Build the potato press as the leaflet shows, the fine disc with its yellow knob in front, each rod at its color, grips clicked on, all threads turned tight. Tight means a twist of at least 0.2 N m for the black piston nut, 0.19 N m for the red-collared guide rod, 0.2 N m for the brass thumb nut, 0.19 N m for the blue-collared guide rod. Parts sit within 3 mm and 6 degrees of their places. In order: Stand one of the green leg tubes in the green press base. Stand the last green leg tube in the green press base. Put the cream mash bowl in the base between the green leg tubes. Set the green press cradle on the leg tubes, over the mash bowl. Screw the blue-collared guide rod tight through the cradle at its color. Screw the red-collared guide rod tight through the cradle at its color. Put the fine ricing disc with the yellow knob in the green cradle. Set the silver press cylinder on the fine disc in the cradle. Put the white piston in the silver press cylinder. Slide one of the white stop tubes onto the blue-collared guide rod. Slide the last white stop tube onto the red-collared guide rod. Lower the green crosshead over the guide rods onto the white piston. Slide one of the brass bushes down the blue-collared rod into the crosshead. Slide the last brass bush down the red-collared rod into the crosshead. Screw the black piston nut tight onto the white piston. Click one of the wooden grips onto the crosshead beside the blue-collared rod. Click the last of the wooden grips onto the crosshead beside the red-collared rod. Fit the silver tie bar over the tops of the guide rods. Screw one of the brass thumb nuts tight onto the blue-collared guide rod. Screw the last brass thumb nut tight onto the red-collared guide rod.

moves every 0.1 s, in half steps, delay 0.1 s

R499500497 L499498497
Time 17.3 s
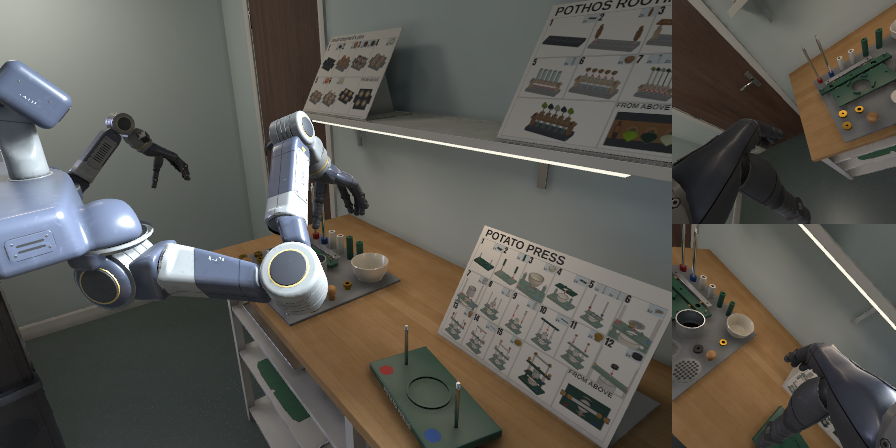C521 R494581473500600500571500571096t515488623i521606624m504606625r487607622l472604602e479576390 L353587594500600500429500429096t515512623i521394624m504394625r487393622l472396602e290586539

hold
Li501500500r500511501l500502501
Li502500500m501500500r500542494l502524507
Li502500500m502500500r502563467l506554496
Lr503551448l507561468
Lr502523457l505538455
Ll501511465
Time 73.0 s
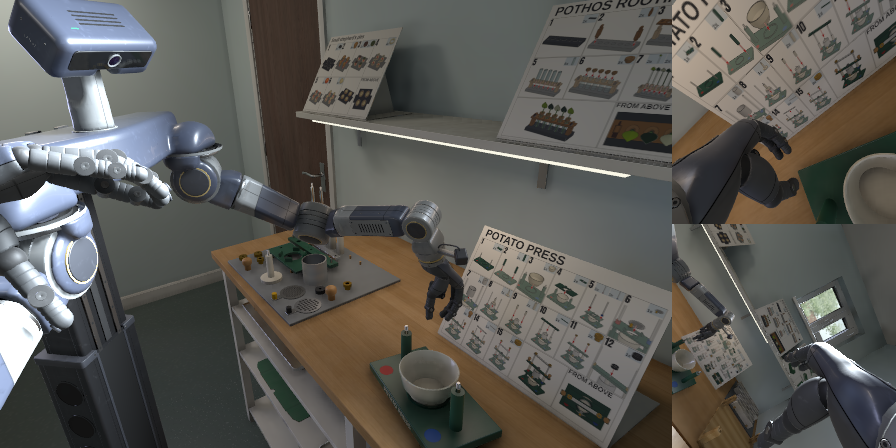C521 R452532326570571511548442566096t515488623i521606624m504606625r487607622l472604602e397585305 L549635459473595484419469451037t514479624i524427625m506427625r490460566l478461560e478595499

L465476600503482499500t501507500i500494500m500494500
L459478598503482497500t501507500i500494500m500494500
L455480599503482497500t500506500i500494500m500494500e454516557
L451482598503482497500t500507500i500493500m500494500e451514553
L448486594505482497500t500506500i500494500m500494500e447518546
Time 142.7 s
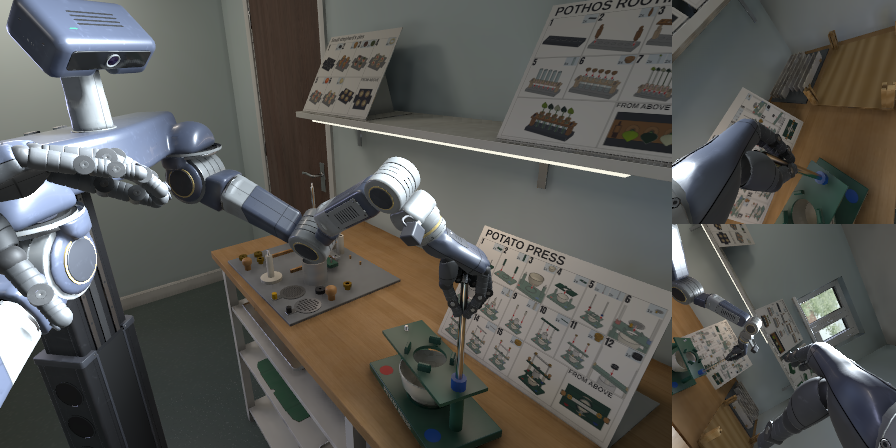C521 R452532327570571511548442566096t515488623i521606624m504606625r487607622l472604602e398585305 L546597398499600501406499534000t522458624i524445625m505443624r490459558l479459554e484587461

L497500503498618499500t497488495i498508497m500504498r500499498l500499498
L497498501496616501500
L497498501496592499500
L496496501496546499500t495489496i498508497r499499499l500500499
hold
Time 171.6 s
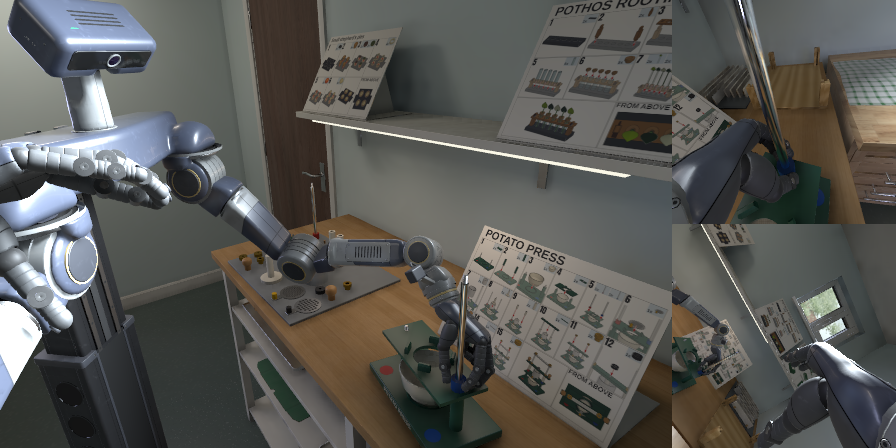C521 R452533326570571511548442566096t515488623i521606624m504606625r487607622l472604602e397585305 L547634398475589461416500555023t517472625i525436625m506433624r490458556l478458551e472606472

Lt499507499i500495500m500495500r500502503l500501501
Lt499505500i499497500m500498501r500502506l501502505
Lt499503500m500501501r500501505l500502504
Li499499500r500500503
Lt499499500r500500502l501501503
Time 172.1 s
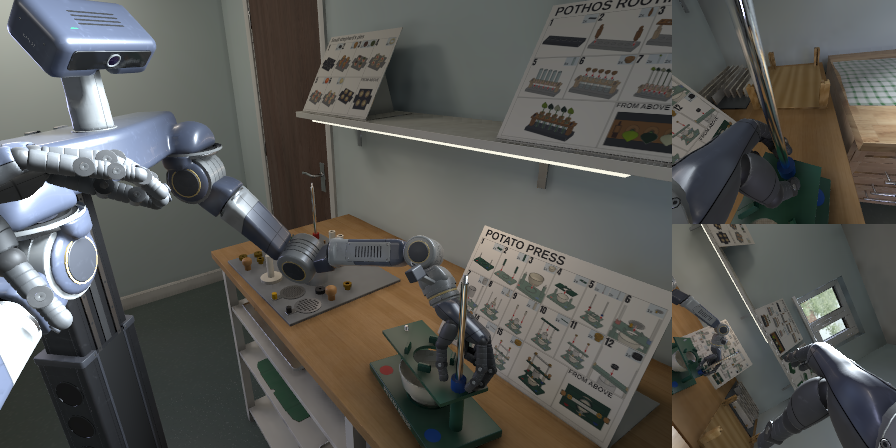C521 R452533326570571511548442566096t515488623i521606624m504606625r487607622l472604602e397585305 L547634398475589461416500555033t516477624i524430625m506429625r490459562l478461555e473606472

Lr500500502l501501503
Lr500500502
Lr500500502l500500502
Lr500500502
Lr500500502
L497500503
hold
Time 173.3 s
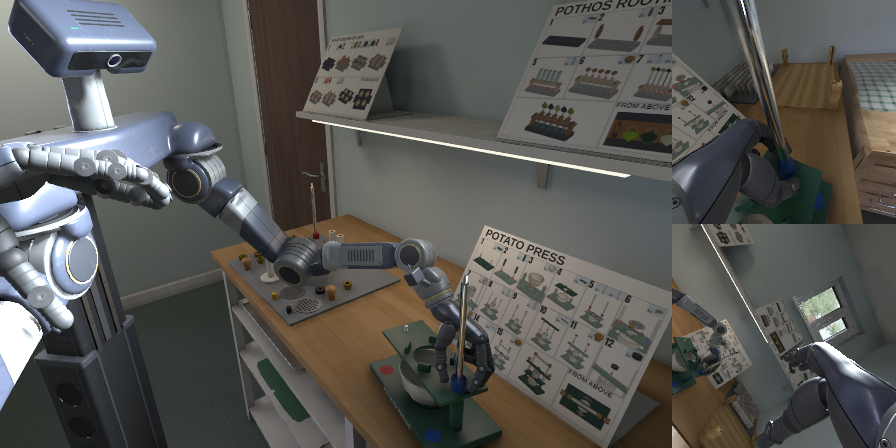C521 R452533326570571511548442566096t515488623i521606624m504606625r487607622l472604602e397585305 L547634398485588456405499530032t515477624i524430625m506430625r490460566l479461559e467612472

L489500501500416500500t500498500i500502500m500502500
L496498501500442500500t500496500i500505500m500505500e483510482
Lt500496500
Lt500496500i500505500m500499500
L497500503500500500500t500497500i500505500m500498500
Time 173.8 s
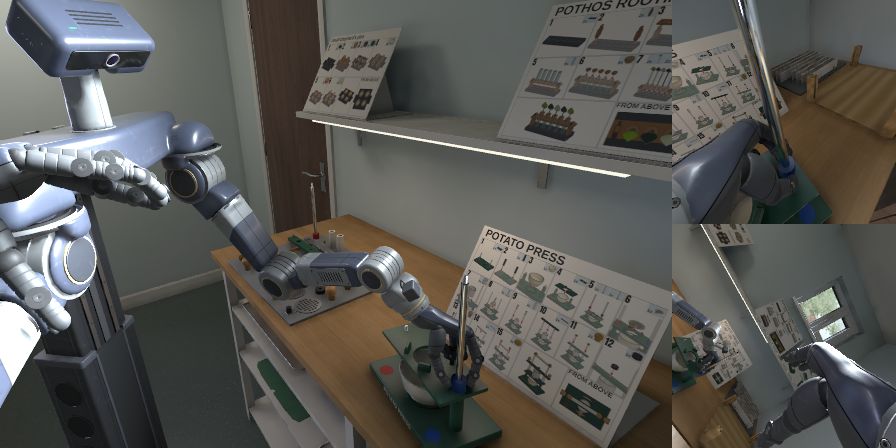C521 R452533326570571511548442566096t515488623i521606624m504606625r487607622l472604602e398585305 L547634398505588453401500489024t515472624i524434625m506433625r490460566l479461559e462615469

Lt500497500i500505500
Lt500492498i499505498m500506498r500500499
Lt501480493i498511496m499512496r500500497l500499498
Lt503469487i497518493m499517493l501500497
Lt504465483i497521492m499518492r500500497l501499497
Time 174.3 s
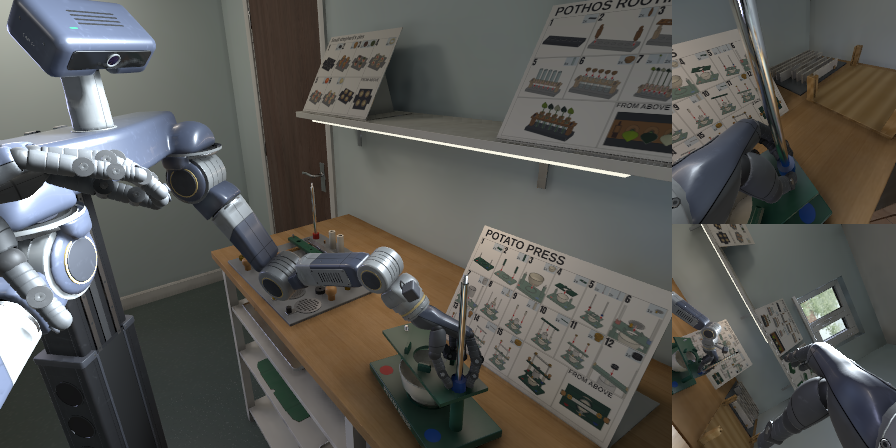C521 R452533326570571511548442566096t515488623i521606624m504606625r487607622l472604602e397585305 L546634398505588453401500488019t515469624i524436625m506434625r490460564l479461558e461616469

Lt503470487i497518494m500516494r500500497l501499497
L499498504500522500500t503472488i497516494m500515494r500500497
L501498504500548500500t503469486i496518493m499517493r500500497l500500498
L503498503500562500500t503465483i496520492m499518492r500500497l500500498
L504498501500564500500l500500498
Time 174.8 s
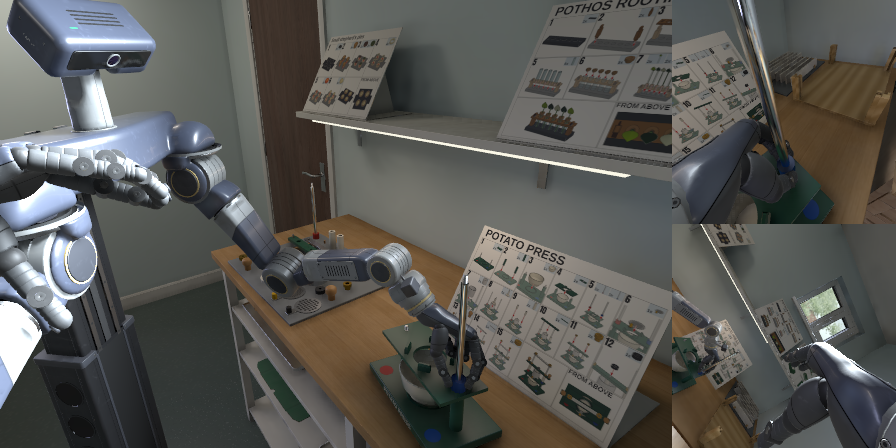C521 R452532326570571511548442566096t515488623i521606624m504606625r487607622l472604602e398585305 L547634398491589454402500518018t517469624i524437625m505435624r490460559l479460554e465613472

L502498501500564500500m500517493r500499498l500499498
L502498501498564499500r500499498
L500498500498544499500
hold
Lt498463482m500515494r499499499l500499499
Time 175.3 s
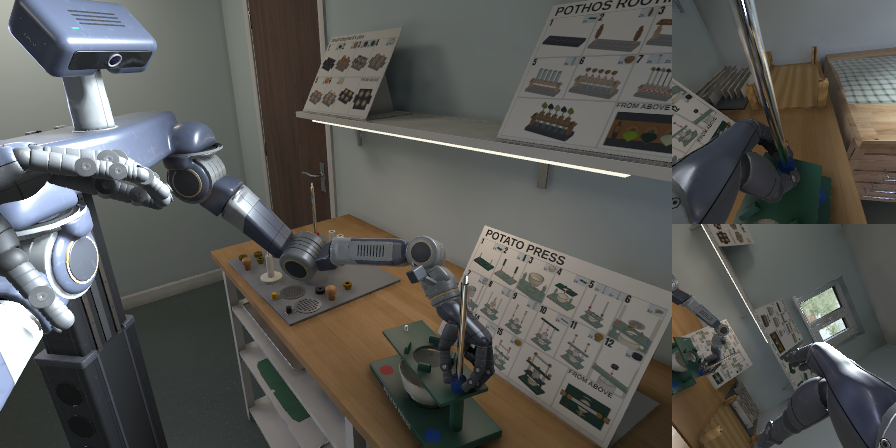C521 R452533326570571511548442566096t515488623i521606624m504606625r487607622l472604602e397585305 L547634398474589462418500557018t520469624i524437625m505436624r490459557l479459552e474605472

hold
Lt499468486i497517494m501513495
Lt499486496i499507498m501505498
Lt501501500i500499500m501500500r501501501l500501501
Lt500502500i500498500m500498500
Lt500503500i500497500m500497500
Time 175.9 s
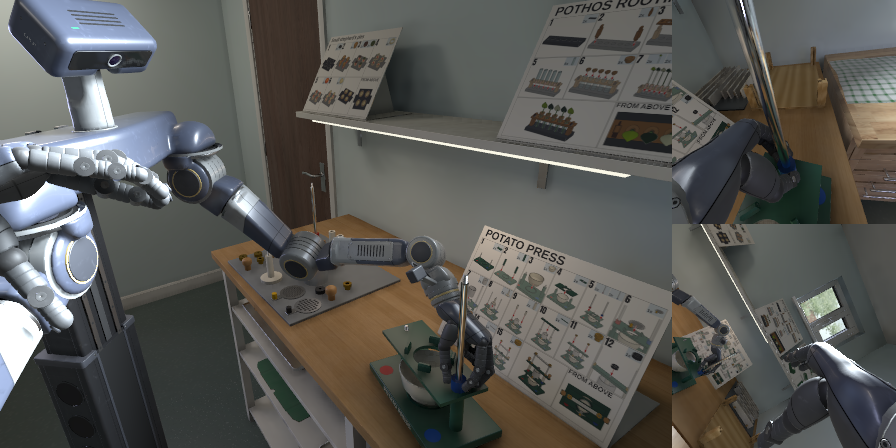C521 R452533326570571511548442566096t515488623i521606624m504606625r487607622l472604602e397585305 L547634398474589462418500557020t520471624i524435625m505436624r490459557l478459551e474605472

Lt500504500i500497500m500496500
Lt498506500i500496500m500494501r500501502l501500502
L499498504t497504500m501494501r499501506l500501503
Lt496502500m501497501l500501503
Lm501500501l501502503
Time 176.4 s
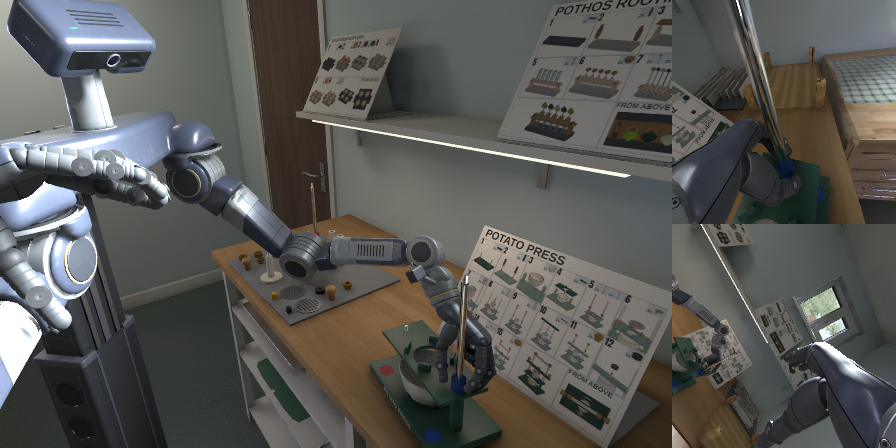C521 R452532326570571511548442566096t515488623i521606624m504606625r487607622l472604602e397585305 L547634398473589462418500558032t518477624i523430625m505428625r490460561l478460554e474605472

Lr500500502l501502503
Lr500500502l501501503
Lr500500502
L497498503500498500500
L497500503500470500500r500500501l500500501
L494500504500436500500m500501500
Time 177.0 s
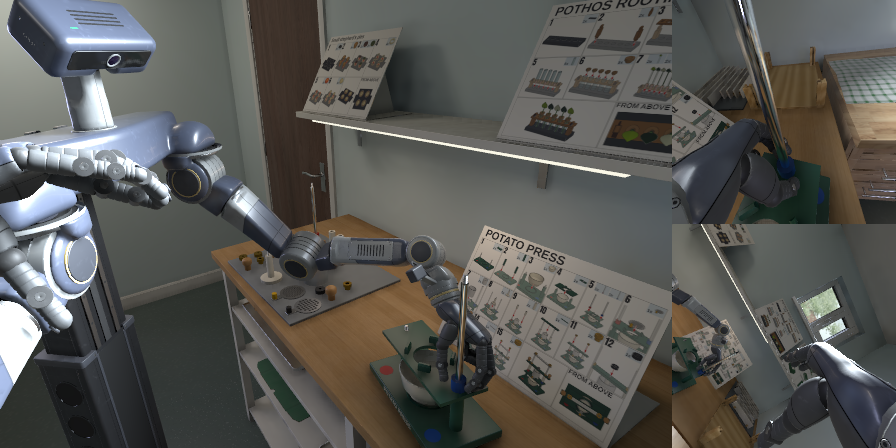C521 R452533326570571511548442566096t515488623i521606624m504606625r487607622l472604602e397585305 L547634398473589462418500557032t516477624i523430625m506429625r490460565l479462558e474605472

L490500505500418500500l500499501
L489500503500414500500m500501500
L492498499498430499500t499495500i500505500m500505500
L497498501498462499500
Li500505500m500500499
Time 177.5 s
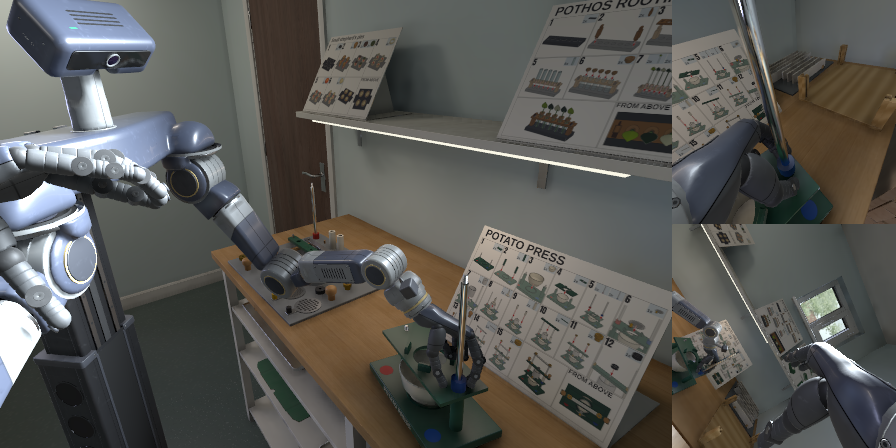C521 R451533326570571511548442566096t515488623i521606624m504606625r487607622l472604602e398585305 L546634398505588453401500490028t515474624i524432625m506431626r490460566l479461559e461616470

Lt500496500i500499500m500498500
Lt500496500
Lt500497499i500503499m500502499
L497498501t501486496i499509498m500508498r500499498l500500498
Lt502479492i498513496m500511496r500500497
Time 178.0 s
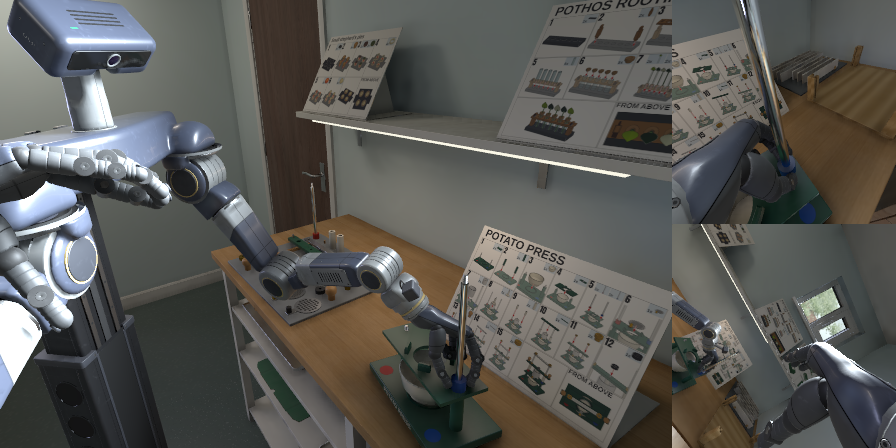C521 R452532326570571511548442566096t515488623i521606624m504606625r487607622l472604602e397585305 L546634398506588453401500488023t515470624i524433625m506432625r490460566l479461559e461616469

L499498502500512500500t502478491i498513496m500510496r500500497l501500497
L501500503500538500500t503475490i498514496m499511496r500500497
L503500503500558500500t503472488i498516495m499512495r500500497l501499498
L504498501500564500500t502468486i498518494m500513495r500500497l501499498
L502498501500564500500t501465483i497519493m500513495r500500497l500500498
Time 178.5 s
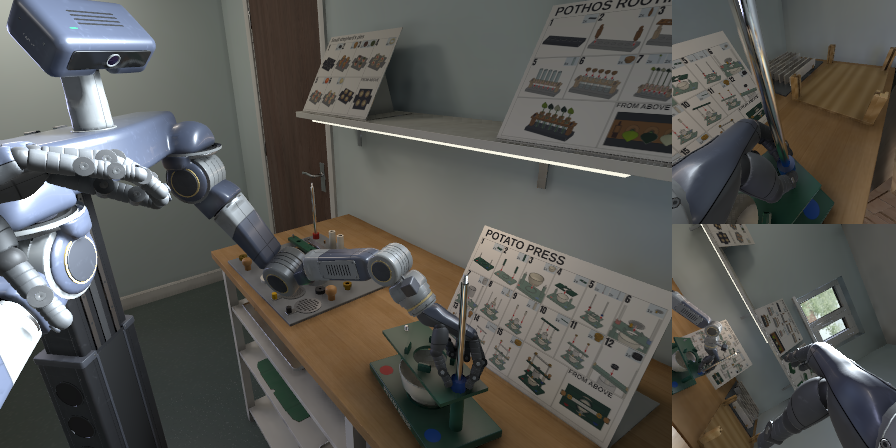C521 R452532326570571511548442566096t515488623i521606624m504606625r487607622l472604602e398585305 L547634398491589454402499519018t519469624i524436625m505436623r490460561l479460555e467612473

L501498498500564500500t499464482l500500498
L501496503498552499500t498465482r500499497l500500498
L499496504498528499500t497466483l500499498
Lt495466483
Lt493466483r500499499l500499499
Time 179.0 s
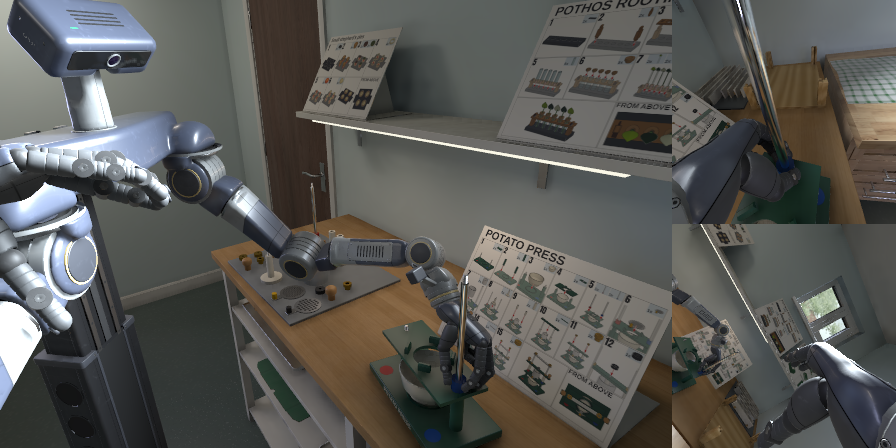C521 R452533326570571511548442566096t515488623i521606624m504606625r487607622l472604602e397585305 L547635398474589462418500558016t522468624i522437625m504436622r490459557l479459552e474605472

hold
Lt496480493i499510497m501507498
Lt500498500i500501500m500501500r500501500
Lt500501500i500499500m500499500
Lt501503500i500497500m500497500
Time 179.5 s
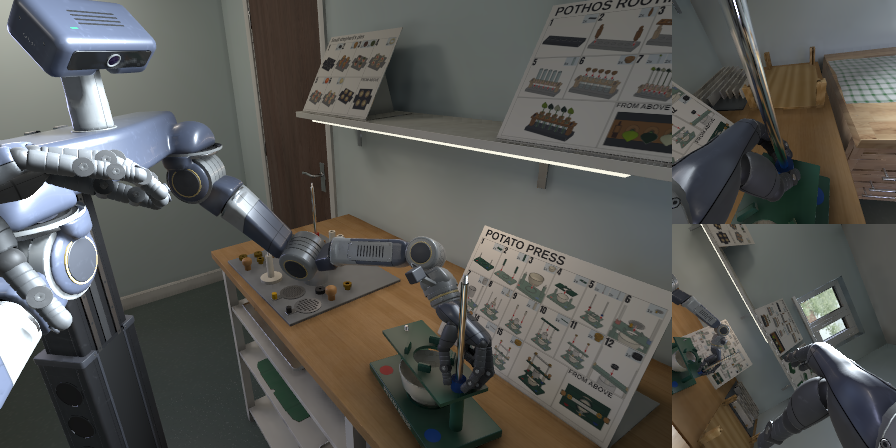C521 R452533326570571511548442566096t515488623i521606624m504606625r487607622l472604602e397585305 L547634398473589462418500558018t522469624i523436625m504435623r490459557l478459551e474605472

Lt500503500i500497500m500496500
L499498504t500504500i500497500m500496500
Lm500499500
Lt499504500m500501500r500500502l500501501
Lt496504500i500499500m501501501r500500504l501502503
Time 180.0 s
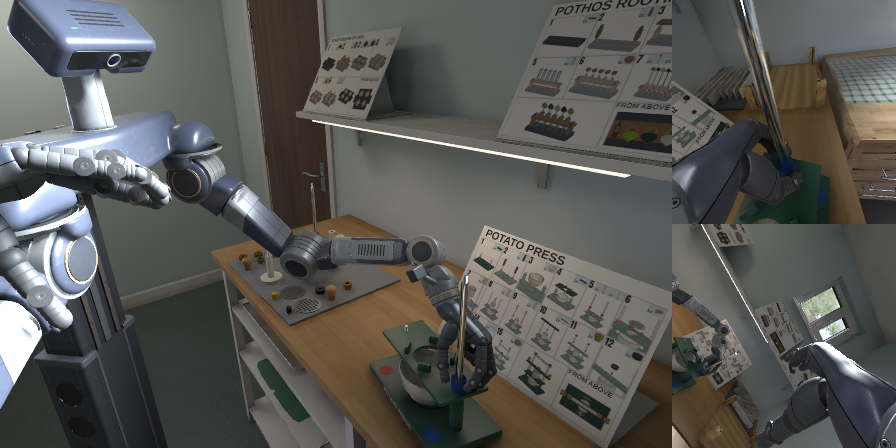C521 R452532326570571511548442566096t515488623i521606624m504606625r487607622l472604602e397585305 L547634398473589462418500558027t522473624i523432625m504431623r490460557l478459551e474604472

Lt495503500i501498500m502500501r500501504l501502505
Lt495502500m502499501r500500506l500500504
Lm501499501l500500502
Lm501499501l500500502
L497498503500482500500t499500500r500500502
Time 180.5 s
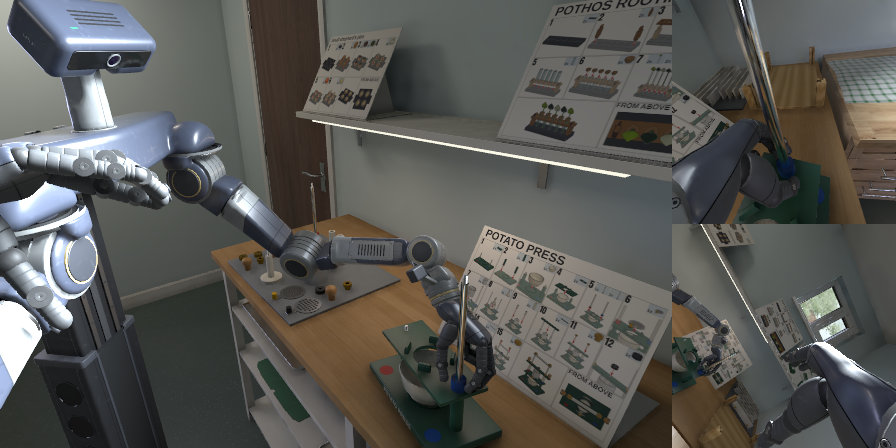C521 R452533326570571511548442566096t515488623i521606624m504606625r487607622l472604602e397585305 L547634398473589462418500558031t516477624i524430625m506430625r491460564l479461557e474604472

L494500504500448500500m500499500l500500502
L490500505500424500500l500500502
L489498503500414500500
L491498501500418500500t500497500i500503500m500503500
L496498501499450497500t500496500i500504500
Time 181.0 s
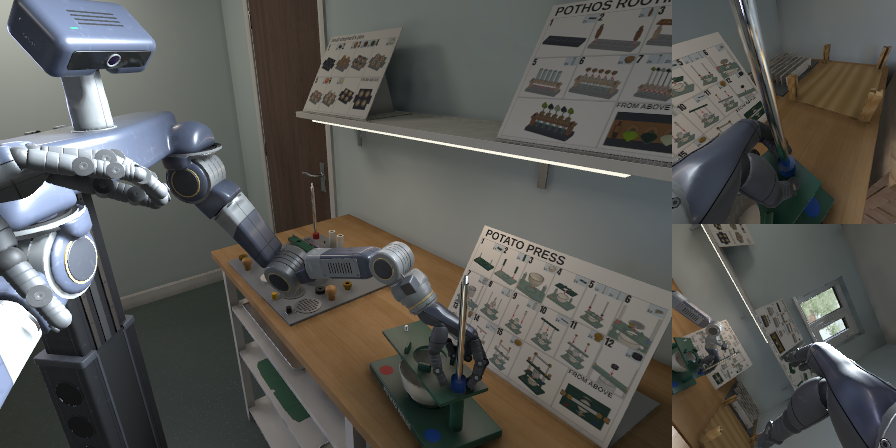C521 R451532326570571511548442566096t515488623i521606624m504606625r487607622l472604602e397585305 L546634398501588453400499496031t515476624i524431625m506430625r491460566l478461559e462615471

L500498500499482497500i500504500m500504500e501500496
Lt499497500i500505500m500498500
Lt499497500i500505500
Lt500497500i500502500
Lt500496499i499503499m500502500
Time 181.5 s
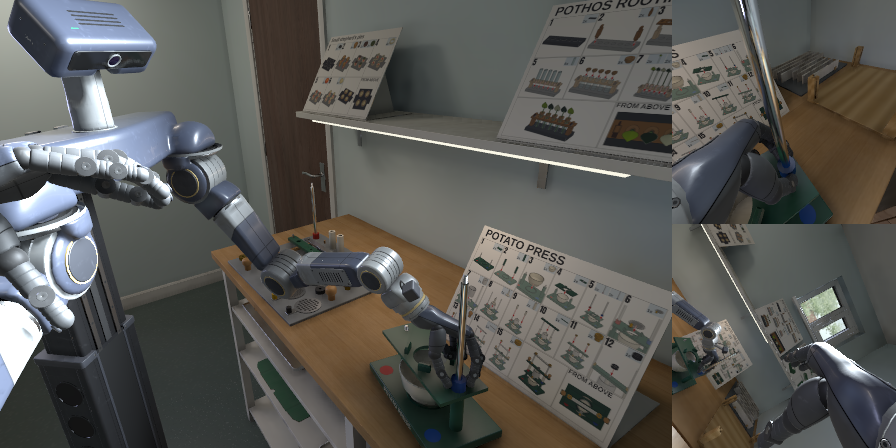C521 R452532326570571511548442566096t515488623i521606624m504606625r487607622l472604602e398585305 L547634398506588453401500488024t515472624i524435626m506430625r491460566l478461559e462615471

Lt501487496i498508497m500508498r499499498l501500498
Lt502479493i498512496m500511496r500500497
Li498513496m500509497r500500497l501500497
L499498504500504500500t502477491i498515495m500510496r500500497
L499498504500528500500t502476491r500500497l500500498
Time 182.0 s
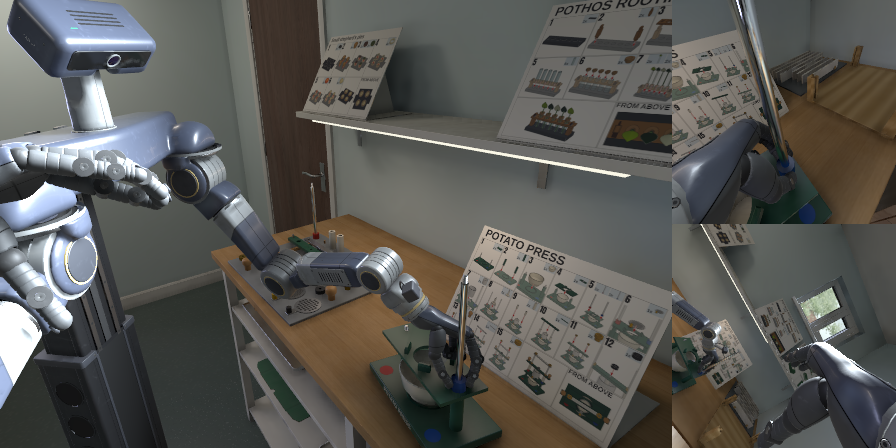C521 R452533326570571511548442566096t515488623i521606624m504606625r487607622l472604602e397585305 L547634398505588453401500489019t515469623i524436625m506434624r490460562l479461556e462615471

L501500503500552500500i498516495m499511496r500500497l500500498
L503500503500562500500t502472489i497518494m499513496r500500497l500499498
L501500503500564500500t501468486i497519493m500513496l500499498
L502498501500566500500t499464483i497521492m501513496r500499498l500499498
L500498500499562502500t496464482r500499498l500499498
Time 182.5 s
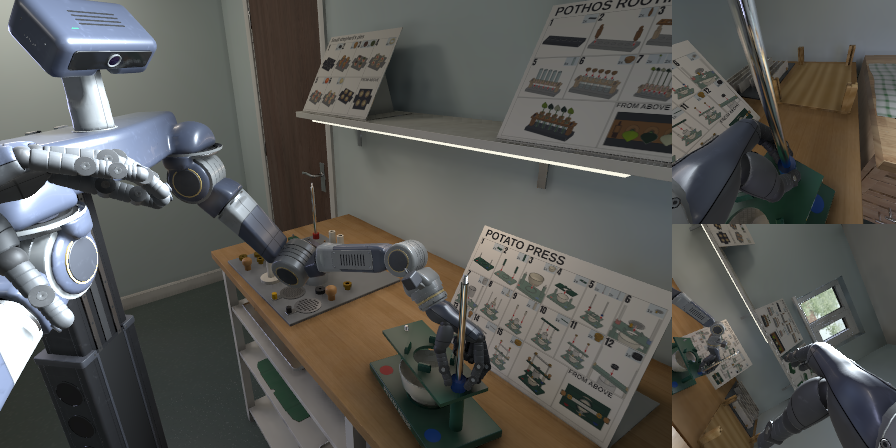C521 R452533326570571511548442566096t515488623i521606624m504606625r487607622l472604602e397585305 L547635398480589459410500544016t521468624i524438625m506436624r490460558l479460553e471608474

L499496504498536499500i497518492m500514494l500499498
L500496506498512499500t495467483i496515494m499515494r499499499
hold
Lt494469484i496512495r499499499
Lt497477490i498510496m501512496r500499499
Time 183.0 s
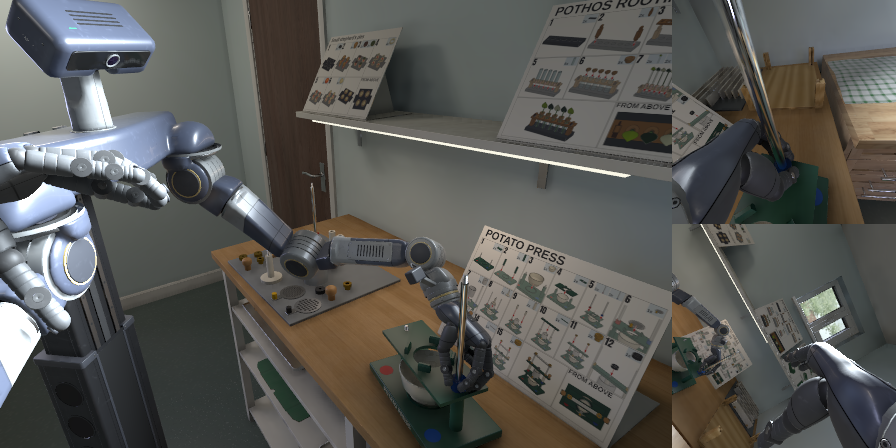C521 R451533326570571511548442566096t515488623i521606624m504606625r487607622l472604602e397585305 L546634397473589462418500558011t521465623i523442624m504435624r490458557l478459551e474605473

Lt498492498i500504499m501504499r501500500
Lt500501500i501500500m500499500r500501501
Lt499503500i500498500m500498500
Lt498504500i500498499m500497500
Lt498504500i500497499m500496500
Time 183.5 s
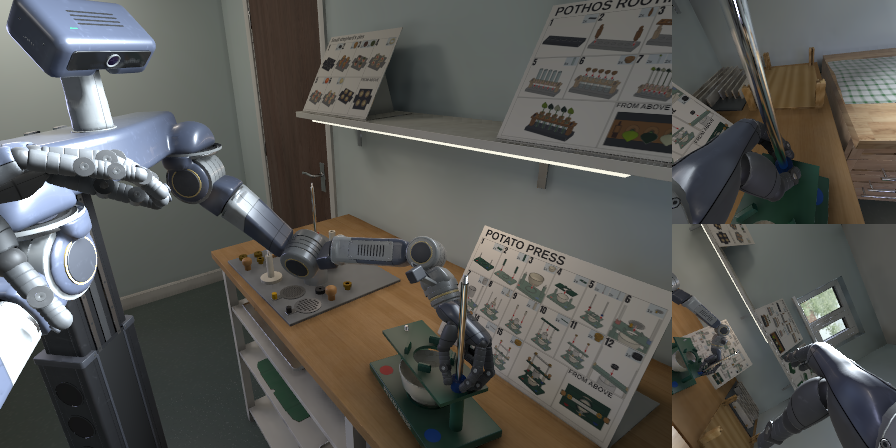C521 R452533326570571511548442566096t515488623i521606624m504606625r487607622l472604602e398585305 L547634398473588462418500558018t522469623i525438625m504433624r490459557l478459551e474604473

L500498506t495508501i500493500m501493501r500500502l500500503
Lt493509501i499492501m501496501r500501506l500501503
Lt494507501i499492501m501500501l501502506
Lt497502500i499497500m501503500r500500503
Li499500500m501502500r500500502l500500503
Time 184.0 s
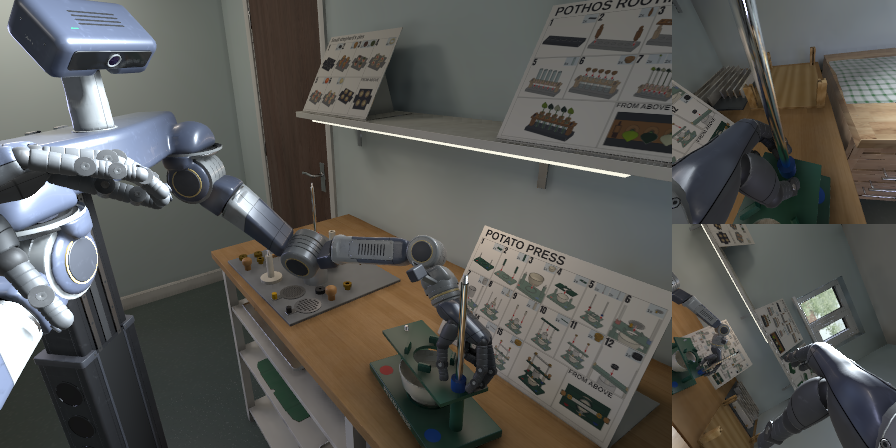C521 R452533326570571511548442566096t515488623i521606624m504606625r487607622l472604602e398585305 L547634398473588462418500558034t515478624i524428625m506429625r490460563l479461557e474604474

Lt500499500i500502500r500500502l500500502
Lr500500502
L497500503500494500500r500500502
L494500504500464500500l500500501
L492500504500430500500
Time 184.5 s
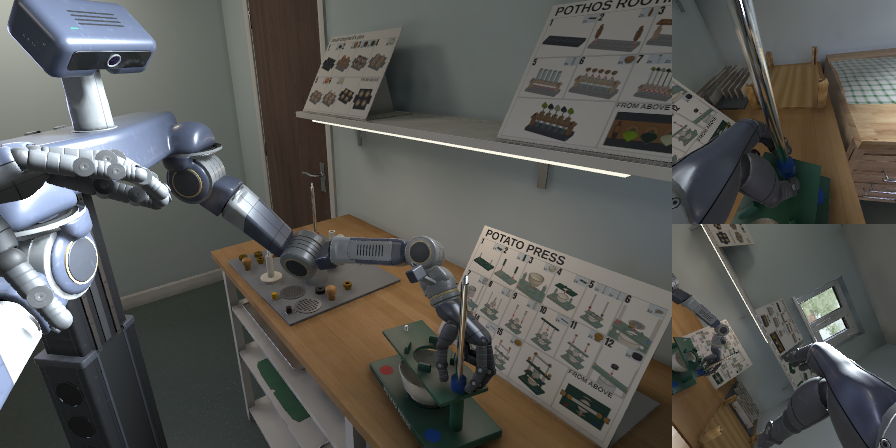C521 R452533326570571511548442566096t515488623i521606624m504606625r487607622l472604602e397585305 L547634398478589459412500548032t515477624i524430625m506430625r490460566l478461559e472607474

L491498503500416500500
L489498501500414500500
L494498500498436499500t500495500i500505500m500504500
L499498502498470499500
Li500505500m500499500
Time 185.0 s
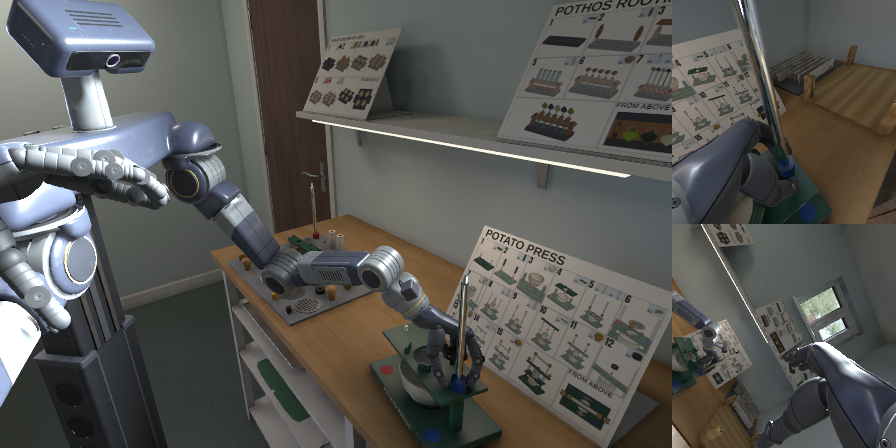C521 R452533326570571511548442566096t515488623i521606624m504606625r487607622l472604602e398585305 L546634398505588453401500488026t515473624i524433625m506432625r490460566l478461560e462615471

L499498504t500496500i500505500
Lt500496500i500505500
Lt499500500i499501500m500501500
Lt501487496i498507497m500507498r500500499l501500499
Lt502475491i497514495m499513496r500500497l501500497
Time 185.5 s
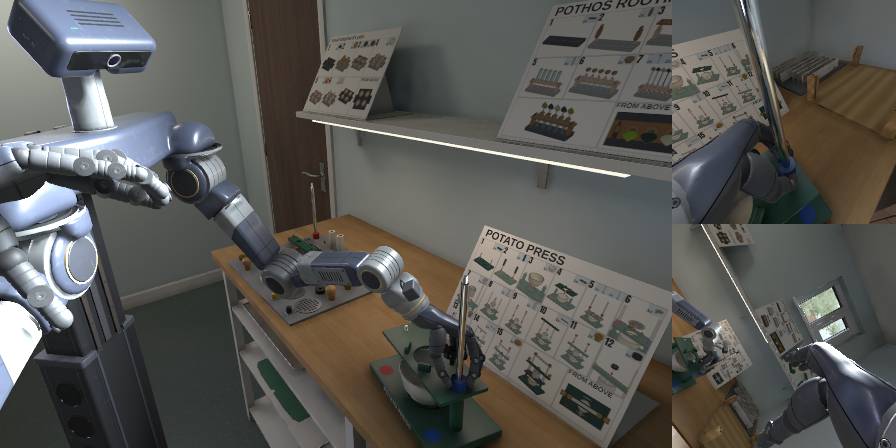C521 R452533326570571511548442566096t515488623i521606624m504606625r487607622l472604602e397585305 L547634398505588453401500488022t515470624i524435626m506432625r490460566l478461559e463615471

Lt504467485i497519493m499516494
Li497519493r500500497l501500497
L499500504500518500500t502475490i498516494m500511496r500500497l501500498
L501500504502544501500l500500498
L503500503500558500500t502474489i498518494m500512496r500500497l500500498
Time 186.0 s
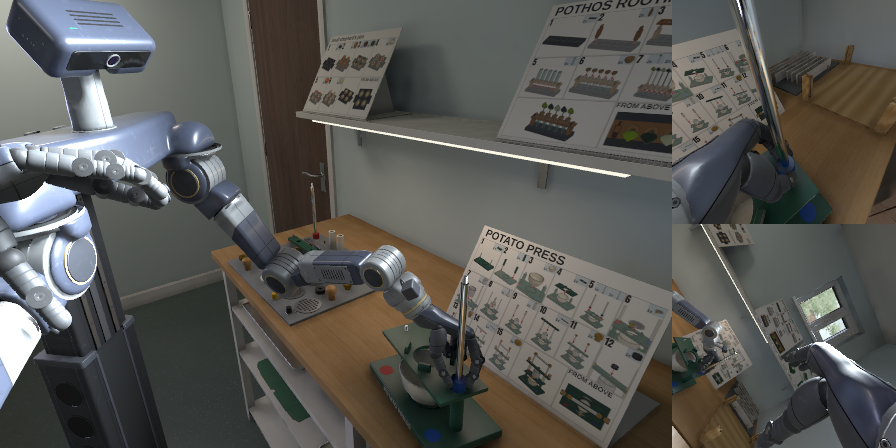C521 R452532326570571511548442566096t515488623i521606624m504606625r487607622l472604602e398585305 L547634398498589454400499504018t517468624i524436625m506435624r490460561l479460555e464614473

L503500503500564500500t501470486i497519493m500513495l500500498
L502498501500566500500t499466483i496520492m500513495r500499497l500499498
L500498500498564499500t496464482i496521492l500499498
L499496502498546499500m500513495l500499498
L500494506498522499500t495466483i498518493m500514495r500499499
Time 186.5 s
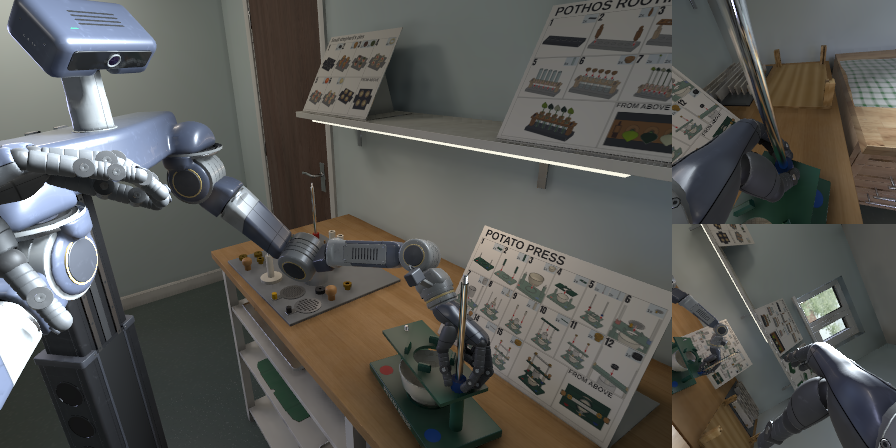C521 R452533326570571511548442566096t515488623i521606624m504606625r487607622l472604602e397585305 L547635397475589461415500553014t521467623i523440624m505436623r490460558l479459552e472606474

Li498515494l500499499
hold
L501496509t496469485i497513495r500499499
Lt496484495i498506498m501507498
Lt500501500i500499500m500501500r500501500
Lt500503500i500498500m500499500r500501501
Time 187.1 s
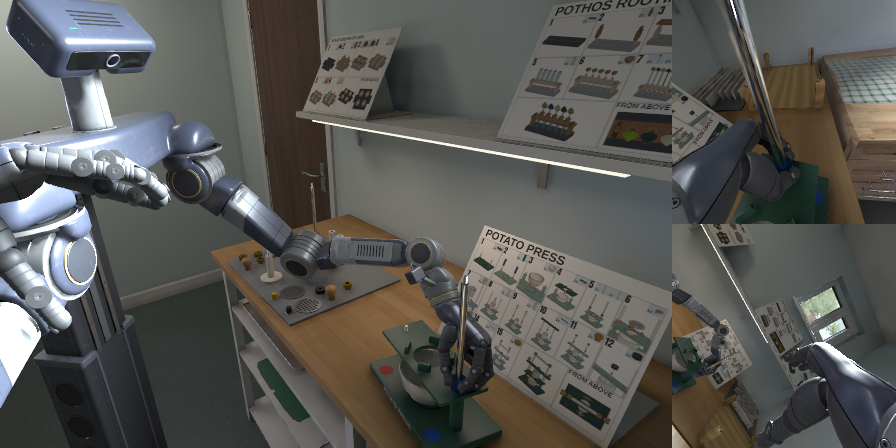C521 R452533326570571511548442566096t515488623i521606624m504606625r487607622l472604602e397585305 L546634397473589462419501558013t521466623i525441625m505435624r490458556l478458551e474604474

Lt500504500i500498500m500497500l500501500
Lt498504500i500497500m500496500
Lt496507500i500494499m500494500r500500502l500501501
L499498504t494508501i499493500m501495501r500501504l500501503
Lt495505501i499493500m501498501
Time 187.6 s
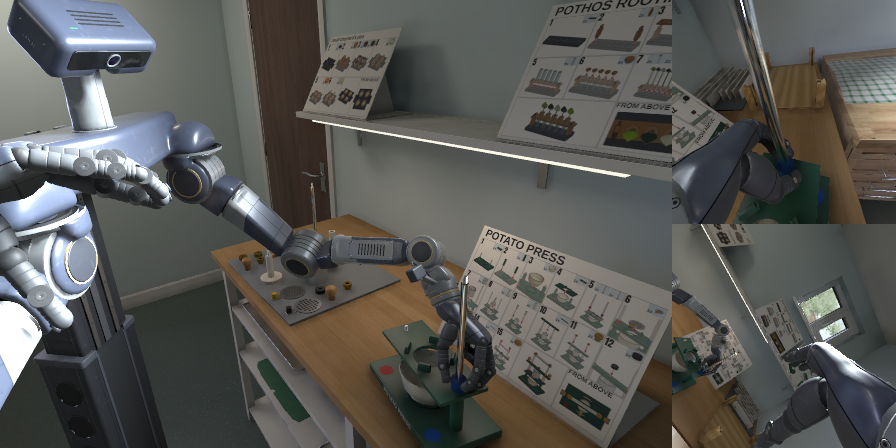C521 R452532326570571511548442566096t515488623i521606624m504606625r487607622l472604602e398585305 L547634398473588462419500558024t521472623i526435625m505430624r491459558l478459551e474604474

Li498497501m501502501r500500506l501501506
Lt498500500
hold
Lr499500502l500500502
hold
